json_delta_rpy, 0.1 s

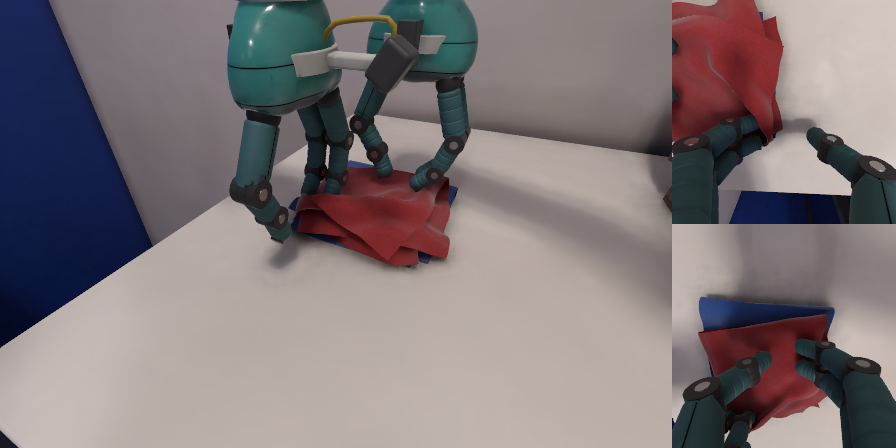R 494 109 45, 0 0 -100, 0 -100 0, 22, tips 0 -20 145, 12 19 147, -12 19 147. L 387 169 44, 4 0 -100, -100 5 -4, 43, tips 0 31 146, 12 -30 147, -12 -30 147. Base. Head 26 35. Camera 187 38 192, 73 36 -58, 44 -90 0

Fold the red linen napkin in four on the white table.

{"right": {"position": {"x": 0.0, "y": -0.6, "z": -3.1}, "grip": 0.18}, "left": {"grip": 0.35}}
